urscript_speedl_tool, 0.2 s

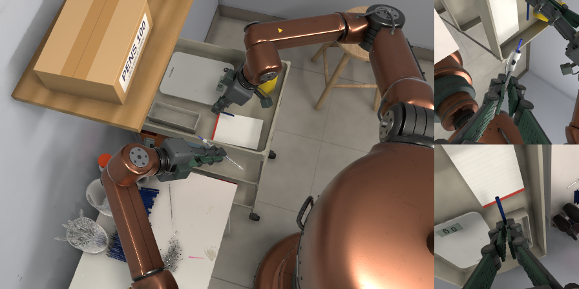R -28 1097 593, -45 89 3, -32 -13 -94, 4. L -29 1016 407, 69 64 33, 49 -75 44, 7. Camera 1976, -3 92 39, 100 3 0

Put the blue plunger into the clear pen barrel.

speedl(in_tool([-0.075, 0.083, -0.024, -0.46, 0.00, 0.52]), a=5) # right
rq_move(255) # right
speedl(in_tool([0.000, 0.000, 0.000, 0.00, 0.00, 0.00]), a=5) # left
rq_move(255) # left
